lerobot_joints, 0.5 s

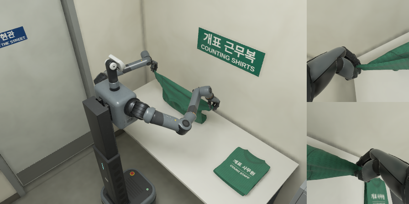R joints 40 53 -33 88 42 -77 48, 677 -336 320, -11 4 -99, 95 -30 -11, 2, tips 16 41 122, 24 58 125, 6 60 125, -13 51 121. L joints 38 51 -27 86 42 -76 38, 682 350 328, -9 -2 -100, -97 -21 10, 0, tips 16 -45 121, 25 -59 124, 6 -57 122, -13 -56 121. Torso joints 840. Base. Camera -599 -1172 1668, 48 58 -65, 75 -66 -4
{"right_j1.pos": 40.0, "right_j2.pos": 52.6, "right_j3.pos": -33.4, "right_j4.pos": 88.0, "right_j5.pos": 41.9, "right_j6.pos": -76.7, "right_j7.pos": 48.4, "right_grip.pos": 2, "right_thumb_x.pos": 16.2, "right_thumb_y.pos": 40.8, "right_thumb_z.pos": 122.3, "right_index_x.pos": 24.5, "right_index_y.pos": 58.1, "right_index_z.pos": 125.0, "right_middle_x.pos": 5.6, "right_middle_y.pos": 59.9, "right_middle_z.pos": 124.9, "right_ring_x.pos": -12.9, "right_ring_y.pos": 51.3, "right_ring_z.pos": 121.1, "left_j1.pos": 38.0, "left_j2.pos": 50.6, "left_j3.pos": -27.0, "left_j4.pos": 86.4, "left_j5.pos": 41.9, "left_j6.pos": -75.8, "left_j7.pos": 37.8, "left_grip.pos": 0, "left_thumb_x.pos": 16.2, "left_thumb_y.pos": -44.6, "left_thumb_z.pos": 120.6, "left_index_x.pos": 24.6, "left_index_y.pos": -59.0, "left_index_z.pos": 123.7, "left_middle_x.pos": 5.6, "left_middle_y.pos": -57.0, "left_middle_z.pos": 122.4, "left_ring_x.pos": -13.4, "left_ring_y.pos": -55.7, "left_ring_z.pos": 120.8, "t1.pos": 840.5, "forward.pos": 0.0, "left.pos": 0.0, "turn_left.pos": 0.0}

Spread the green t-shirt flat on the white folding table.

{"right_j1.pos": 30.7, "right_j2.pos": 55.4, "right_j3.pos": -30.5, "right_j4.pos": 96.0, "right_j5.pos": 46.0, "right_j6.pos": -81.0, "right_j7.pos": 51.4, "right_grip.pos": 0, "right_thumb_x.pos": 20.4, "right_thumb_y.pos": 65.8, "right_thumb_z.pos": 110.9, "right_index_x.pos": 22.5, "right_index_y.pos": 39.5, "right_index_z.pos": 117.0, "right_middle_x.pos": 5.6, "right_middle_y.pos": 50.2, "right_middle_z.pos": 120.7, "right_ring_x.pos": -13.0, "right_ring_y.pos": 51.2, "right_ring_z.pos": 121.1, "left_j1.pos": 29.5, "left_j2.pos": 53.5, "left_j3.pos": -25.9, "left_j4.pos": 94.2, "left_j5.pos": 45.6, "left_j6.pos": -80.4, "left_j7.pos": 41.7, "left_grip.pos": 0, "left_thumb_x.pos": 20.7, "left_thumb_y.pos": -63.9, "left_thumb_z.pos": 110.8, "left_index_x.pos": 23.6, "left_index_y.pos": -43.9, "left_index_z.pos": 117.7, "left_middle_x.pos": 5.6, "left_middle_y.pos": -53.2, "left_middle_z.pos": 120.7, "left_ring_x.pos": -13.5, "left_ring_y.pos": -55.7, "left_ring_z.pos": 120.9, "t1.pos": 841.1, "forward.pos": 0.1, "left.pos": 0.0, "turn_left.pos": 0.0}
